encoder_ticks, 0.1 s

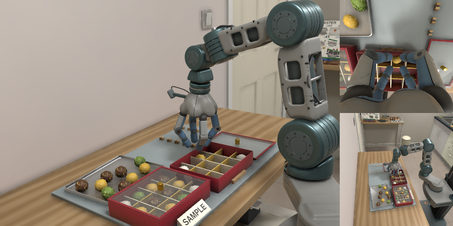R joints 54 -46 4 113 -1 58 123, 501 -183 88, 9 -1 -100, -65 -76 -5, 34, tips 0 -27 157, 26 0 157, 0 26 158, -26 0 157. Torso joints 523. Base. Camera -88 697 520, 59 -75 -30, -80 -60 -5
2664,1526,2089,3334,2042,2709,3447,34,0,-27,157,26,0,157,0,26,158,-26,0,157,523,0,0,2048

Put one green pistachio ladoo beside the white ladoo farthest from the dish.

2590,1540,2170,3216,2082,2780,3351,35,0,-26,157,26,0,157,0,27,158,-26,0,157,523,0,0,2048
